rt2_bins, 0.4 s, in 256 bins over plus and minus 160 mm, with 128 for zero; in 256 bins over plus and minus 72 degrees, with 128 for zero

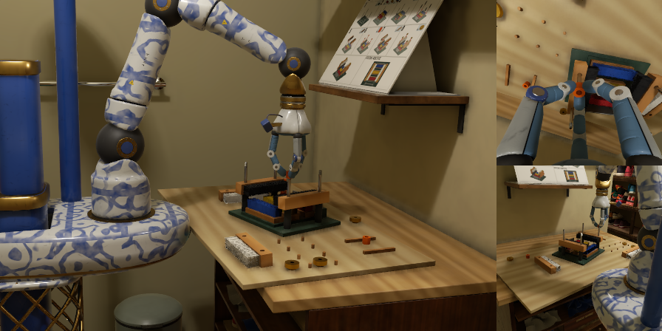R 446 -108 165, -1 -1 -100, -3 100 -1, 12, tips 0 -14 146, 12 7 146, -12 7 146. Base. Camera -7 -1385 445, 26 95 -20, 97 -26 3

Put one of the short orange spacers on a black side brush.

0 128 128 100 128 128 128 255 128 128 128 128 128 128 127 127 129 128 128 128
